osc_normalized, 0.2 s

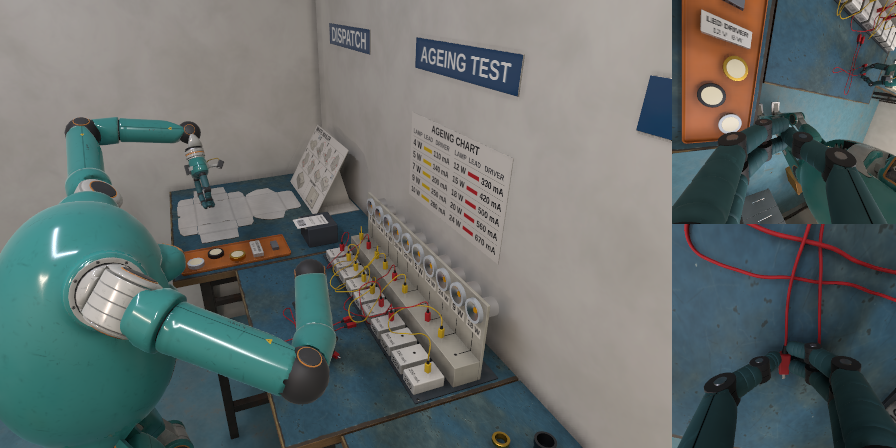R 423 -194 17, 1 -5 -100, 98 20 0, 6, tips 0 -11 145, 12 11 146, -12 12 146. L 360 395 230, -2 -51 -86, -3 -86 51, 0, tips 0 5 144, 12 -3 146, -12 -3 146. Base. Camera 36 -984 824, 44 78 -45, 86 -51 -3

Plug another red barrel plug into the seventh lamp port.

[-0.002, 0.000, 0.044, 0.000, 0.000, 0.000, 1.00, 0.000, 0.000, 0.000, 0.000, -0.008, -0.001, 0.000, 0.000, 0.000, 0.000, 0.000, 0.000, 0.000, 0.000, 0.000, 0.99, 0.000, 0.000, 0.000, 0.000, 0.000, 0.000, 0.000, 0.000, 0.000, 0.000, 0.000, 0.000]
